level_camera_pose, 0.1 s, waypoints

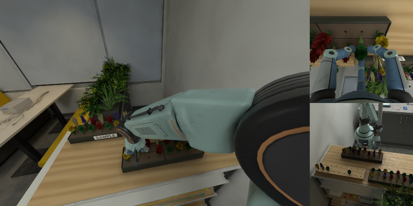R -93 495 329, -5 96 29, -94 -14 32, 32, tips 0 -24 146, 21 13 146, -20 12 146. Base. Camera 660, 0 54 84, 100 0 0
R477624332495596529406486532032t500500500i500500500m500500500 B500500500

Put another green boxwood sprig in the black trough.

R476626331494595530406485531017t500504499i496497498m505498498 B500499500
